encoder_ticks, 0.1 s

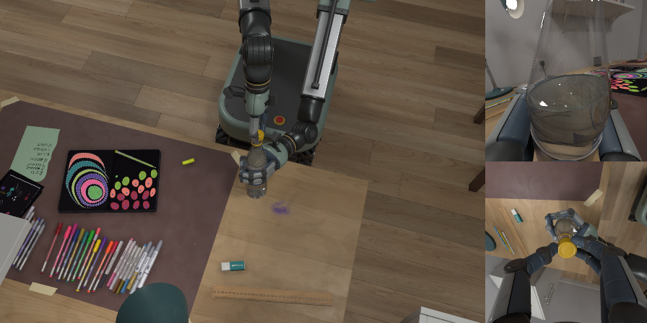R joints -19 96 260 0 -82 -165, 745 70 229, 23 8 -97, -97 -7 -24, 20, tips 0 -19 144, 12 15 146, -12 20 147. L joints 1 61 224 135 -50 -63, 816 56 116, 84 -52 15, -49 -85 -20, 0, tips 0 2 140, 12 -3 142, -12 -3 142. Torso joints 635. Camera 1414 217 1293, -47 -13 -87, -28 96 1
1832,3140,260,2050,1118,166,20,0,-19,144,12,15,146,-12,20,147,2063,2739,224,3580,1483,1335,0,0,2,140,12,-3,142,-12,-3,142,635

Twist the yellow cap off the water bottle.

1832,3153,258,2050,1105,168,5,0,14,126,12,-10,134,-12,-12,132,2063,2733,228,3591,1474,1326,0,0,-11,133,12,11,135,-12,10,136,635
